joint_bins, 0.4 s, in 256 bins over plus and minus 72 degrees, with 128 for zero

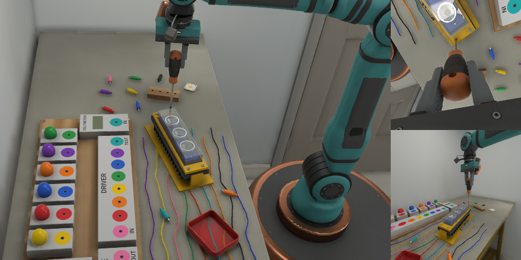R joints 3 -5 94 0 91 93, 602 -31 226, 0 0 -100, 99 -11 0, 30. Camera 772 1084 971, -17 -74 -65, -99 13 10

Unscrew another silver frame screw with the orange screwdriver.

128 128 128 128 129 47 49
